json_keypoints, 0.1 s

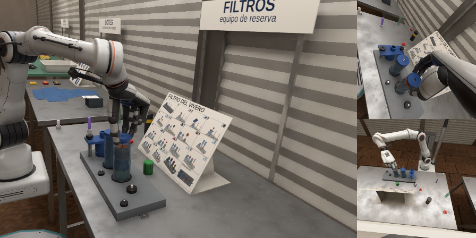R 381 -391 189, 0 0 -100, 77 64 0, 48, tips 22 31 177, 34 101 178, 9 100 178, -14 61 80, -31 59 72. Base. Camera 83 -1154 507, 53 79 -29, 84 -53 9
{"arm": {"points": [381.0, -391.3, 309.3, 355.1, -412.7, 189.3, 406.8, -369.2, 189.4], "thumb": [21.6, 31.5, 176.5], "index": [33.5, 100.6, 177.8], "middle": [8.7, 100.0, 177.8], "ring": [-14.3, 60.7, 79.6], "little": [-31.0, 59.2, 72.2]}, "base": [0.0, 0.0, 0.000]}

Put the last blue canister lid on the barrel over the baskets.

{"arm": {"points": [380.8, -391.1, 304.2, 360.5, -407.8, 184.2, 400.9, -373.8, 184.3], "thumb": [23.4, 50.8, 172.5], "index": [32.0, 88.9, 175.1], "middle": [8.6, 90.7, 175.1], "ring": [-14.8, 60.6, 79.0], "little": [-30.4, 59.2, 72.1]}, "base": [0.0, 0.1, 0.000]}
